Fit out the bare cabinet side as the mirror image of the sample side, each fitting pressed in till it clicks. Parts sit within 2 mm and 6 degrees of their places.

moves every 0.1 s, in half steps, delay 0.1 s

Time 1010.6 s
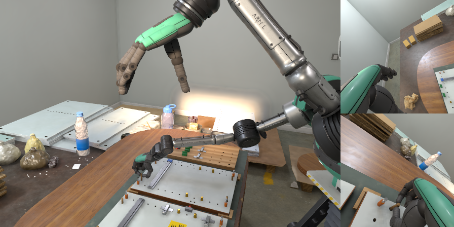C519 R471665502491600502415491551005t517531606i518558608m507544565r490542557l479541552e580606491 L493529372500600501600500504096t515512623i521394624m504394625r487393622l472396602e573538343

Rt500499500m500500506r500499506l500499503
Rm500500506l500500503
R500498500m499500506r500500504l500500503
R500490500m499499504l500500502
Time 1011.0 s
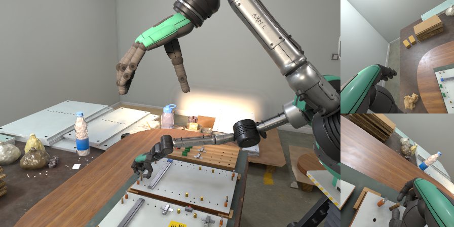C519 R471665502491600502415491551008t517530606i518563608m507544572r490541563l478540556e580606491 L493529372500600501600500504096t515512623i521394624m504394625r487393622l472396602e573538343

R500482500m500500502r500500502l500500502
R502476500m500500501
R504476500m500500501r500500501l501499502
R509482495498500496500
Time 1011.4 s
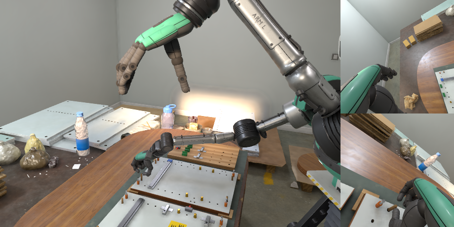C519 R471661501491600502415491551008t517530606i518563608m506544574r490540565l478540558e581606492 L493529372500600501600500504096t515512623i521394624m504394625r487393622l472396602e573538343

R515492492497500492500e503496510
R519498490495500489500
R517496492497500490500
R513498493
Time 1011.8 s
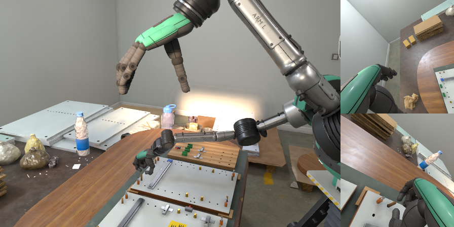C519 R474660500496600500414497551008t517530606i518563608m506543574r490540566l479539560e582606495 L493529372500600501600500504096t515512623i521394624m504394625r487393622l472396602e573538343

R504498496
hold
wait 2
R500502500
R500506500500500498500
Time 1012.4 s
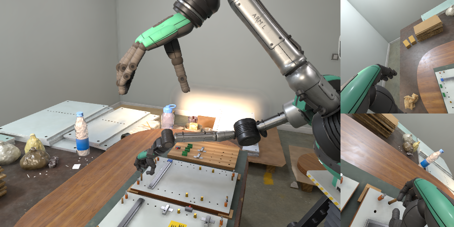C519 R475660499498600500414499551008t517530606i518563608m506543574r490540566l479539560e582606495 L493529372500600501600500504096t515512623i521394624m504394625r487393622l472396602e573538343

R500508500
R500508500
R500512500
R502514500
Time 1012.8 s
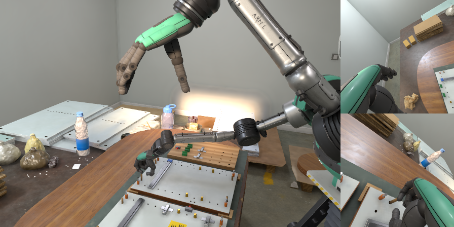C519 R475661499499600500414499551008t517530606i518563608m506543574r490540566l479539560e581606494 L493529372500600501600500504096t515512623i521394624m504394625r487393622l472396602e573538343

R502520500
R504530504i500501501
R504536504
R505542507i499503503
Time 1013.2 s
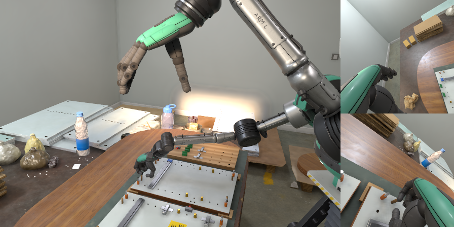C519 R474664499498600500414498551006t517530606i519560604m506543574r490540566l479539560e581606493 L494529372499600501600501504096t515512623i521394624m504394625r487393622l472396602e573538343

R507546507i498505505
R509550507i498507507
R509548507i497510510
Ri497511511
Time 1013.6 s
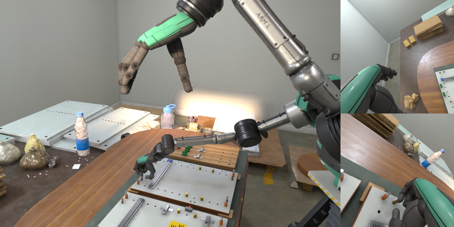C519 R474665499496600500414496551005t517530606i520557600m506543574r490540566l479539560e581606492 L495529371499600501600501504096t515512623i521394624m504394625r487393622l472396602e573538343

Ri496514513
Ri496515514
Ri496516514
Ri495517514
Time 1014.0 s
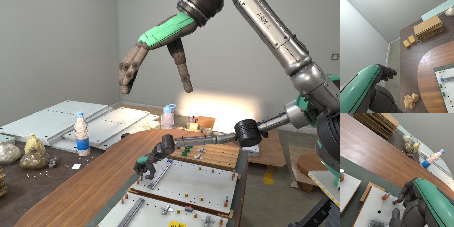C519 R474665499495600500414496551005t517530606i519557601m506543574r490540566l479539560e581606492 L495529371499600501600501504096t515512623i521394624m504394625r487393622l472396602e573538343

Ri495518513
hold
Ri495519512
hold
